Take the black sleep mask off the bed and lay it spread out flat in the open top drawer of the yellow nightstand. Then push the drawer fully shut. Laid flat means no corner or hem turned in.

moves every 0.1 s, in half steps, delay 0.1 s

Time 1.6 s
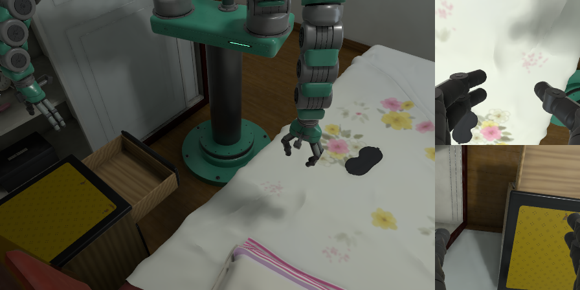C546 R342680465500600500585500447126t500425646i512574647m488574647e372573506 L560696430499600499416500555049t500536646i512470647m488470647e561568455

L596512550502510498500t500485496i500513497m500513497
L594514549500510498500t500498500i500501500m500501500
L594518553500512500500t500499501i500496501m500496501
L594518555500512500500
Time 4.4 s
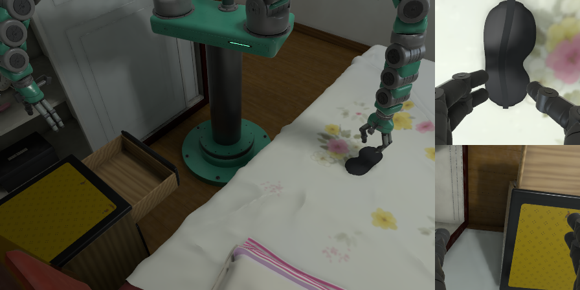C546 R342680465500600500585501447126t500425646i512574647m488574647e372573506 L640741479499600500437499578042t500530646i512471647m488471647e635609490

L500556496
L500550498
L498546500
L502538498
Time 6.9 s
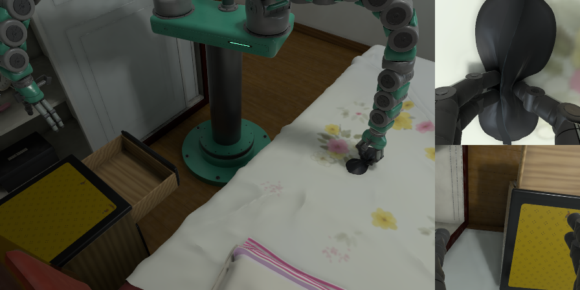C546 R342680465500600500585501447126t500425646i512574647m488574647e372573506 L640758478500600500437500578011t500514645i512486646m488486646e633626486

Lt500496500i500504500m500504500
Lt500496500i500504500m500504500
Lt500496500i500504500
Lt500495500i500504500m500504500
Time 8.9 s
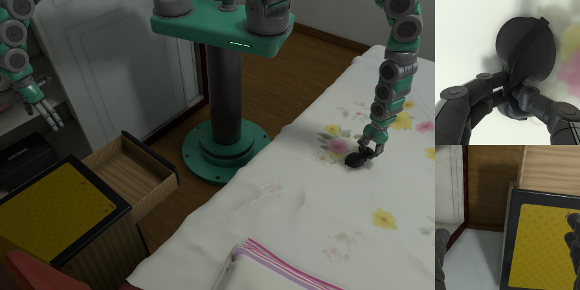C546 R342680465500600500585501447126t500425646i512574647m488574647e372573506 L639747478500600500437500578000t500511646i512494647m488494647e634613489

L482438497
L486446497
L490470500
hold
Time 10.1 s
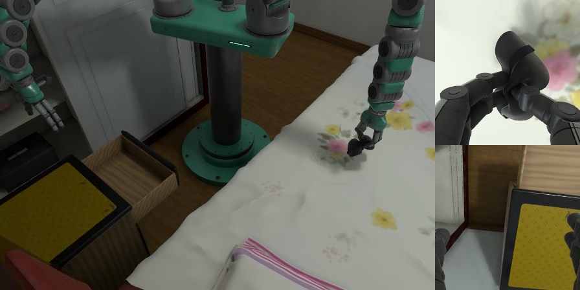C546 R342680465500600500585501447126t500425646i512574647m488574647e372573506 L627727473501600500442501582000t500511646i512494647m488494647e623594482

L417446465500518502500
L415448459500518502500
L411454459502518502500
L409460459502518502500
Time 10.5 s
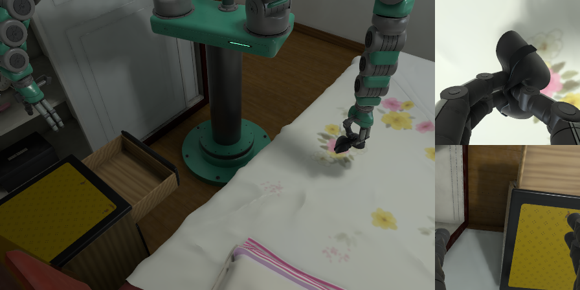C546 R342680465500600500585501447126t500425646i512574647m488574647e372573506 L611718466501600499452501588000t500511646i512494647m488494647e611585476

L407466459500518502500
L406472457500518502500
L406476455500518502500
L406482455500518502500
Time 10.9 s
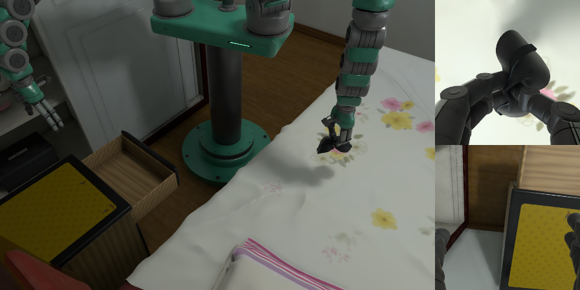C546 R342680465500600500585501447126t500425646i512574647m488574647e372573506 L589709456500600500466500594000t500511646i512494647m488494646e589577467

L404486452500518500500
L404490454500518500500
L402492456500518502500
L399492462500518502500
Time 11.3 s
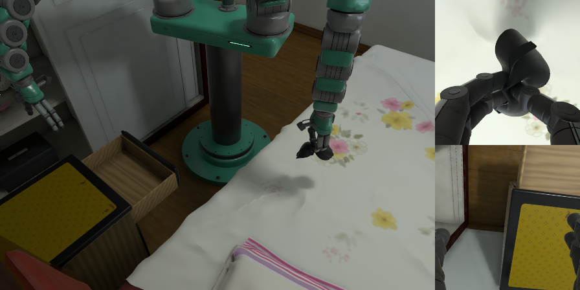C546 R342680465500600500585501447126t500425646i512574647m488574647e372573506 L568706446501600500478500598000t500511646i512494647m488494646e570575459

L399494468500518500500e423498479
L399496476500518500500e421500483
L395496480500518502500
L395496484500518502500
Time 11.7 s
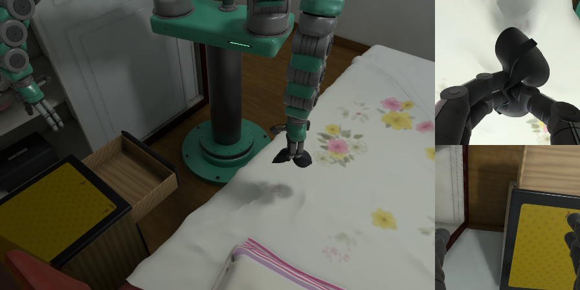C546 R342680465500600500585501447126t500425646i512574647m488574647e372573506 L546705440501600500492500600000t500511646i512494647m488494646e552575455

L394498486500518502500
L394498490500518502500
L394498494500518500500
L394498498498518500500
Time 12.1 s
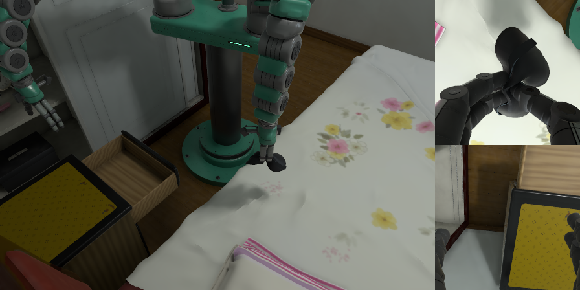C546 R342680465500600500585501447126t500425646i512574647m488574647e372573506 L523705437500600500505500600000t500511646i512494647m488494646e532575453

L394500500498518502500
L394502504500518502500
L394502506500518500500
L394502508500518500500
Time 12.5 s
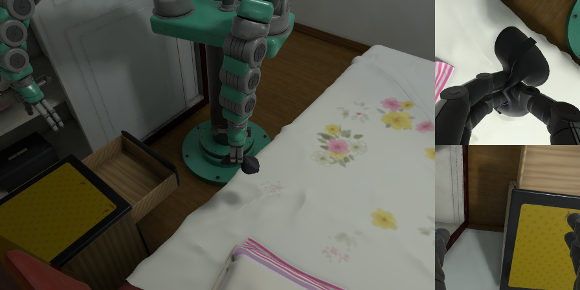C546 R342680465500600500585501447126t500425646i512574647m488574647e372573506 L500705437500600500519500598000t500511646i512494647m488494646e512576455

L394502508500518502500
L393502512500518502500
L395504514500518500500
L395504514500516500500
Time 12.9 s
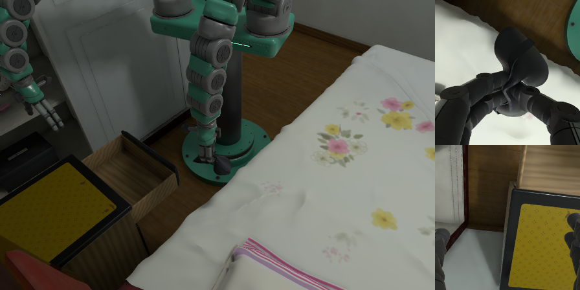C546 R342680465500600500585501447126t500425646i512574647m488574647e372573506 L477705440501600500532500595000t500511646i512494647m488494646e493578459

L393502512500518502500
L395502516500518502500
L395502514498518502500
L393504514498518502500
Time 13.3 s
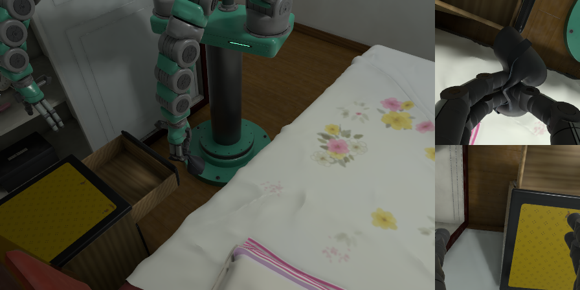C546 R342680465500600500585501447126t500425646i512574647m488574647e372573506 L454706443500600500544500590000t500511646i512494647m488494646e475581464

L395506514500518500500
L395504512500518500500
L393502514498518502500
L395504516498518500500
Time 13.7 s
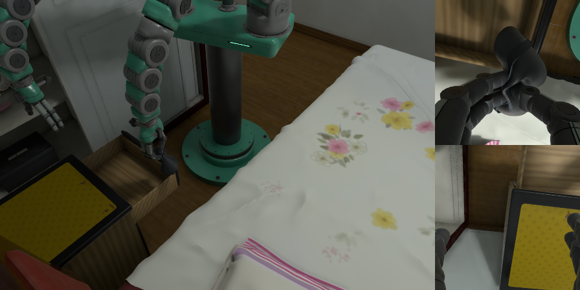C546 R342680465500600500585501447126t500425646i512574647m488574647e372573506 L431706445500600500555500583000t500511646i512494647m488494646e457587472

L395506514500518500500
L399518512500514502500
L406538511498510502500
L426560509498506502500
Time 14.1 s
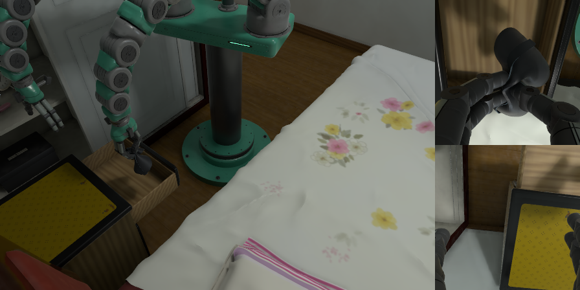C546 R342680465500600500585501447126t500425646i512574647m488574647e372573506 L412708448501600501564499577000t500511646i512494647m488494646e444593478

L456582508e457592520
L476586501
L492584500
L502576498
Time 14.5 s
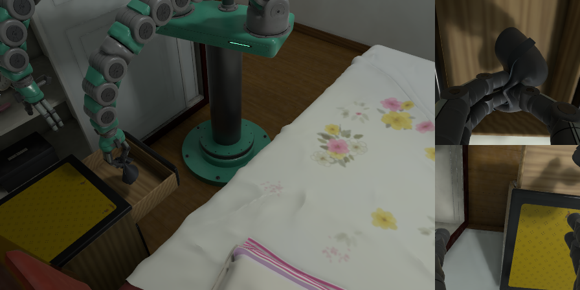C546 R342680465500600500585501447126t500425646i512574647m488574647e372573506 L400726450500600500566499575000t500510646i512494647m488494646e432615483

L504564498
L502554498
L502546500
L500540498
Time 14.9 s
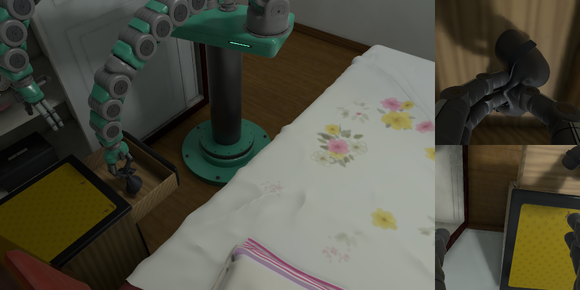C546 R342680465500600500585501447126t500425646i512574647m488574647e372573506 L400739450500600500566500575000t500510646i512494647m488494646e432627483

L500538498
L502536500
L504534502
L502528500
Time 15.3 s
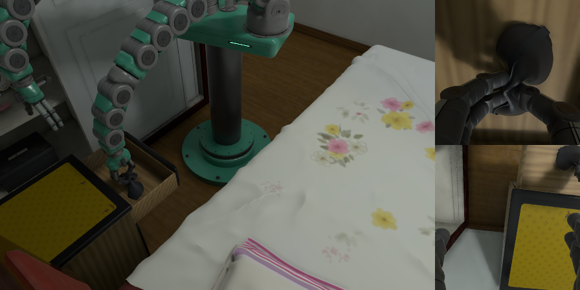C546 R342680465500600500585501447126t500425646i512574647m488574647e372573506 L400747450500600500566500575000t500510646i512494647m488494646e432634483

L500524500
L500522500
L500520500
L500514500
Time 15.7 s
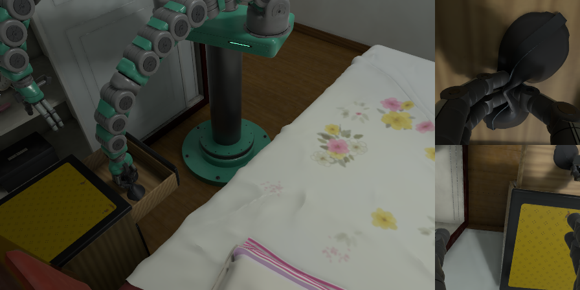C546 R342680465500600500585501447126t500425646i512574647m488574647e372573506 L400752450500600500566500575000t500510646i512494647m488494646e432639483

hold
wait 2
Lt500492496i500505497m500504498
Lt500506499i500491500m500491500
Lt500519500i500477500m500477501
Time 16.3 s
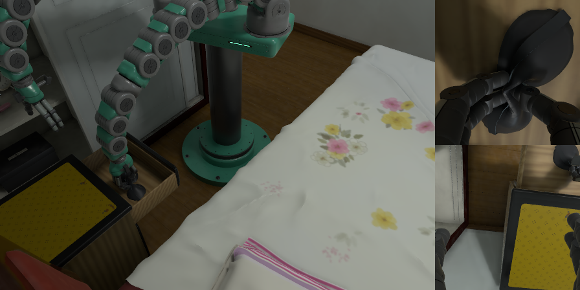C546 R342680465500600500585501447126t500425646i512574647m488574647e372573506 L400753450500600500566500575001t500511645i512493646m488493646e432639483

Lt500523500i500474500m500474501
Lt500518500i500480500m500478500
Lt500509500i500486500m500484499
Li500491499
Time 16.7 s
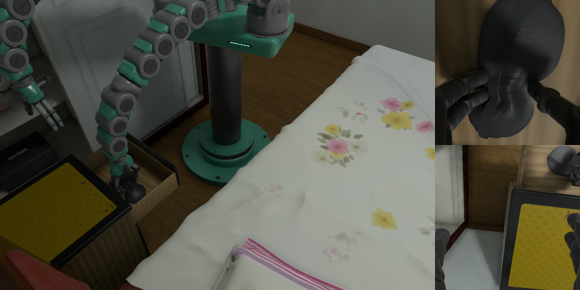C546 R342680465500600500585501447126t500425646i512574647m488574647e372573506 L400753450500600500566500575049t500533645i512468647m488467646e432640483

Lm500499500
L500490500i500496500m500503501
L500476500i500501501
L498456502i500504501
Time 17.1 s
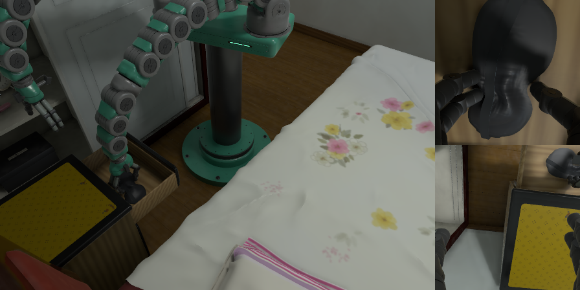C546 R342680465500600500585501447126t500425646i512574647m488574647e372573506 L400751450500600500566500575053t500534646i512462646m488466647e432637483

L496438506m500501500
L491422514
L491418524
L487418528
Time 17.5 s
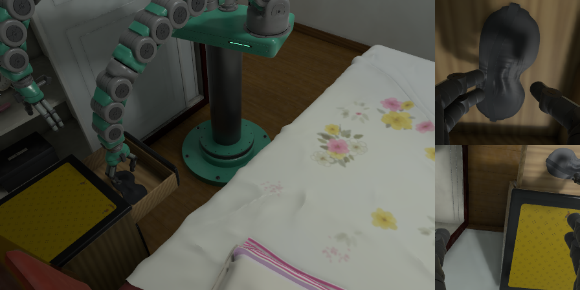C546 R342680465500600500585501447126t500425646i512574647m488574647e372573506 L399736453499600499566501575051t500534646i512467647m488467647e431621484

L487428536
L481434533e493440528
L485444533
L489460526
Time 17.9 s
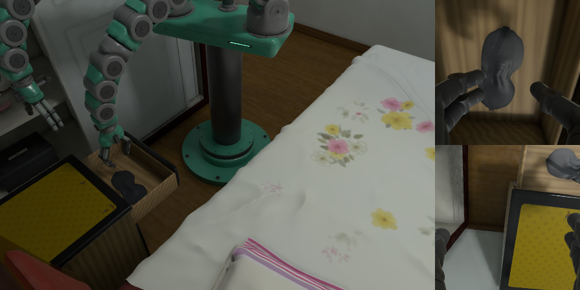C546 R342680465500600500585501447126t500425646i512574647m488574647e372573506 L396722460499600499566501575051t500534646i512467647m488467647e430607489

hold
L500498500
hold
L500500500
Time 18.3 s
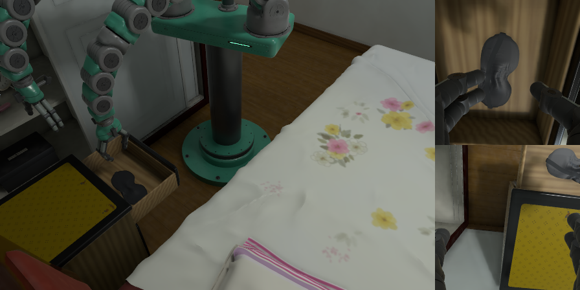C546 R342680465500600500585501447126t500425646i512574647m488574647e372573506 L395719461500600500566500575051t500534646i512467647m488467647e430605490

L514500513498500502500
L535502531496500506500
L550500546494500510500
L556498554494500512500
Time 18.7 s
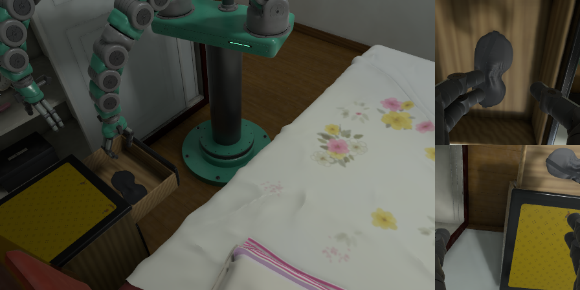C546 R342680465500600500585501447126t500425646i512574647m488574647e372573506 L402720467496600496566505575051t500534646i512467647m488467647e435599491

L556500558494500512500
L554500556496500510500
L554500554496502510500
L556500552496502512500
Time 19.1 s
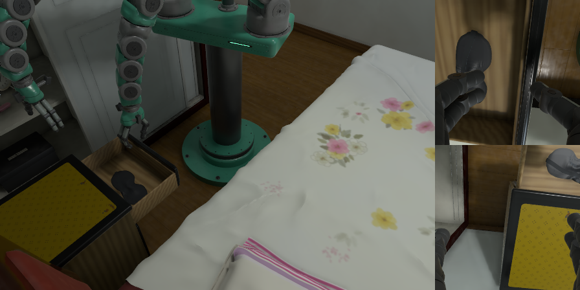C546 R342680465500600501585501447126t500425646i512574647m488574647e372573506 L413719479487599491566515574051t500534646i512467647m488467647e442591494

L556504552496500510500
L554504550496498510500
L552520548494500512500
L554546548493500516500e489556576
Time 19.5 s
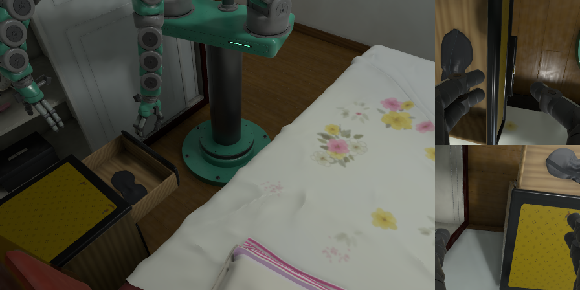C546 R342680465500600501585501447126t500425646i512574647m488574647e372573506 L424721490479597487564524573051t500534646i512467647m488467647e443591506

L543570536491500516500e483590573
L519584515489500518500
L504584500489500518500
L498578498491500516500
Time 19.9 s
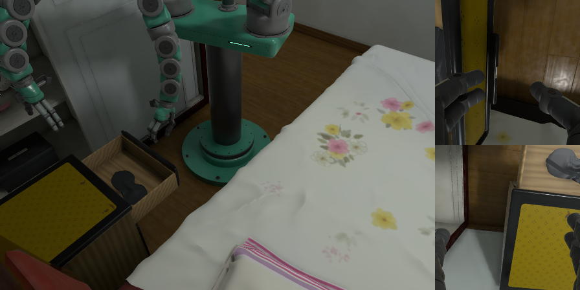C546 R342680465500600500585501447126t500425646i512574647m488574647e372573506 L430738495468593480560536571051t500534646i512467647m488467647e440612519

L494568496491500514500
L498560498494500512500
L492538492494500510500
L485518479496500506500
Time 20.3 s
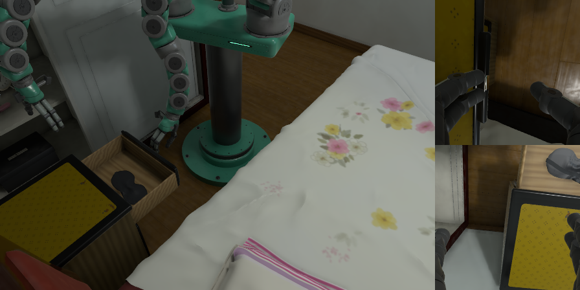C546 R342680465500600500585501447126t500425646i512574647m488574647e372573506 L429750493460588475557545569051t500534646i512467647m488467647e441628520

L469504469496500506500
L461500459494500506500
L458500452492500506500
L452500444492498508500
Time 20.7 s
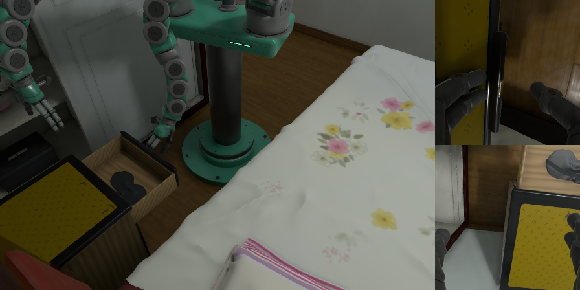C546 R342680465500600500585501447126t500425646i512574647m488574647e372573506 L422750486456585472555550567046t500534646i512470646m488472646e441629515

L446500438492498508500i500496500m500494500
L444500436494500510500i500494500
L446500436494500510500i500493501m500490501
L444498436492498510500i500491501m500489501
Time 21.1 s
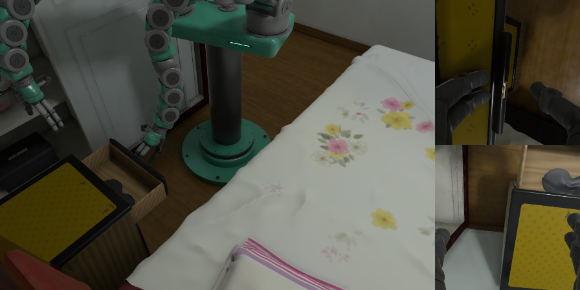C546 R342680465500600500585501447126t500425646i512574647m488574647e372573506 L411751473451581467551557564044t500534646i512472646m488474646e443632504

L444496436492498508500i500490501m500487501
L442496434494498506500m500487501
L444498436496500504500i500489500m500486501
L450498442m500486501
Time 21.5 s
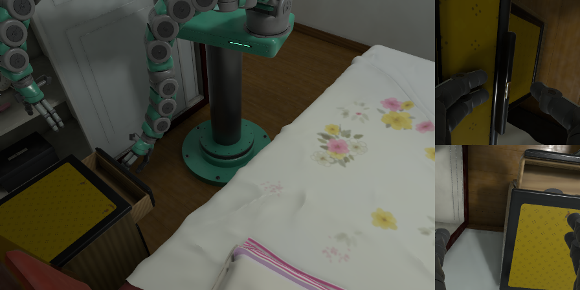C546 R342680465500600500585501447126t500425646i512574647m488574647e372573506 L401751462449577462548562561047t500534646i512469647m488471646e443634497

L454496446i500491500m500487501
L460496452
L464494457m500488501
L469496463m500489500
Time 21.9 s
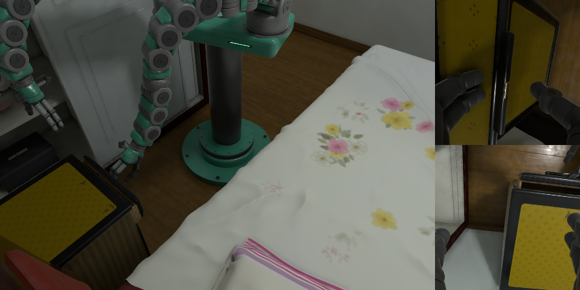C546 R342680465500600500585501447126t500425646i512574647m488574647e372573506 L392751452448577462548563561051t500534646i512466646m488467647e443637487

L477496471i500494501m500489500
L481498477i500495501
L487498483
Li500496501
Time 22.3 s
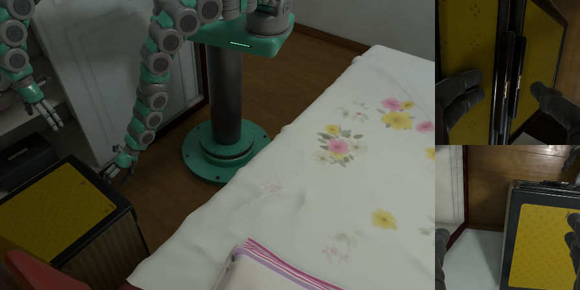C546 R342680465500600500585501447126t500425646i512574647m488574647e372573506 L388751448448576462548563561052t500534646i512465647m488466647e443638485

hold
L498498496i500497500
Lm500490500
hold
L496500494i500498500
hold
L494498494500500498500m500491500
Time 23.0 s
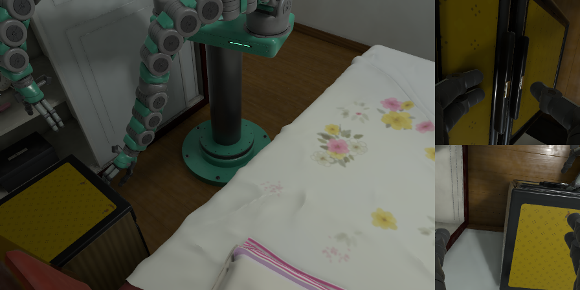C546 R342680465500600500585501447126t500425646i512574647m488574647e372573506 L388751447448576462548563561051t500534646i512465647m488467647e443638485

L494498492i500499500
hold
L494500494500500500500
L494500494i500499500
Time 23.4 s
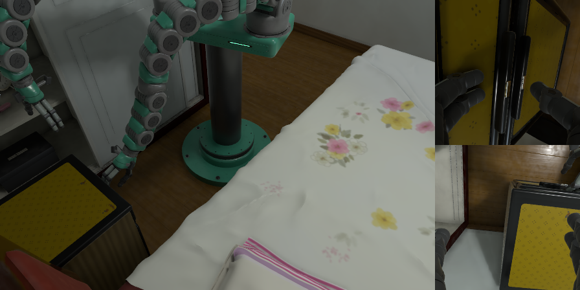C546 R342680465500600500585501447126t500425646i512574647m488574647e372573506 L387750447448576461548563561051t500534646i512466647m488467647e443638485

L494500494
L494500492
Li500499500
L500500500500500500500i500499500m500490501
hold
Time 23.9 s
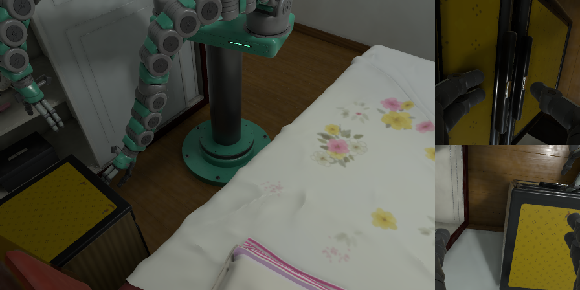C546 R342680465500600500585501447126t500425646i512574647m488574647e372573506 L387750447448575460547564560051t500534646i512466647m488467647e443638485

L500500498502500498500i500500501
Li500501500
Lm500492501
hold
Lm500493501
L506498506502500498500
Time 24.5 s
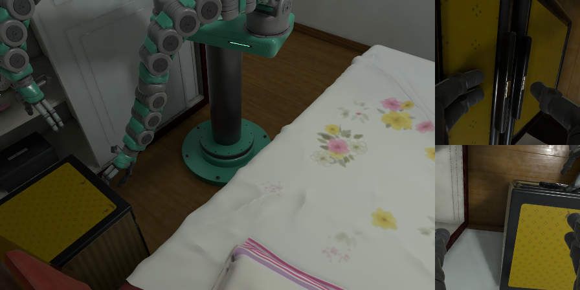C546 R342680465500600500585501447126t500425646i512574647m488574647e372573506 L387750447448576461547564561051t500534646i512467647m488466647e443638485

L517494519
L529488531
L535480537m500504499
L535470539m500507499
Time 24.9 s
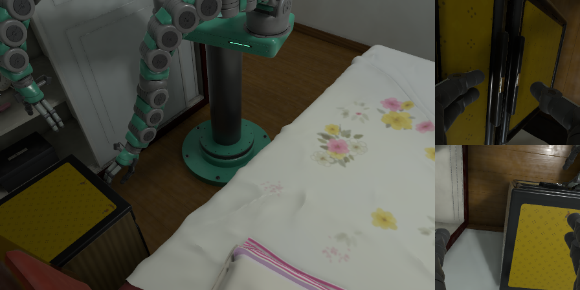C546 R342680465500600500585501447126t500425646i512574647m488574647e372573506 L392748451448576461548563561054t500534646i512467647m488460648e443633489

L535464537
L527462531
L525464527m500502500
L519466521
